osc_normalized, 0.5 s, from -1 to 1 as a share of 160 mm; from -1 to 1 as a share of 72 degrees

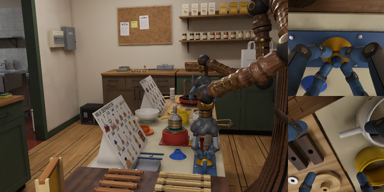R 399 -349 920, -1 0 -100, 93 36 -1, 148, tips 0 -84 179, 84 0 179, 0 84 179, -83 0 179. L 384 392 828, 0 -1 -100, -72 69 -1, 30, tips 0 25 179, 24 0 179, 0 -25 178, -26 0 179. Base. Camera 382 1612 1337, 22 -96 -19, -98 -22 -3

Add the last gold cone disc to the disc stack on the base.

[0.000, 0.000, 0.000, 0.000, 0.000, 0.000, -0.52, 0.000, 0.000, 0.000, 0.000, 0.000, 0.000, 0.000, 0.000, 0.000, 0.000, 0.000, 0.000, -0.001, 0.000, 0.058, 0.000, 0.000, 0.000, 0.84, 0.000, 0.000, 0.000, 0.000, 0.000, 0.000, 0.000, 0.000, 0.000, 0.000, 0.000, 0.000, 0.000, 0.000, 0.000]
